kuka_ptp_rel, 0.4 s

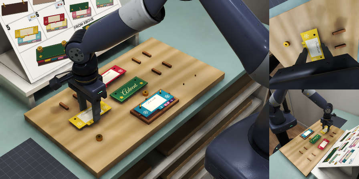R joints -40 51 75 0 53 120, 460 331 48, 1 0 -100, 99 17 1, 49. Torso joints 539. Camera -330 701 843, 64 -43 -64, -57 -82 -2

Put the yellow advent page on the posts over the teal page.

PTP_REL {A1 2.93, A2 -8.26, A3 9.50, A4 0.00, A5 -1.23, A6 -3.17}
GRIP(42.1)
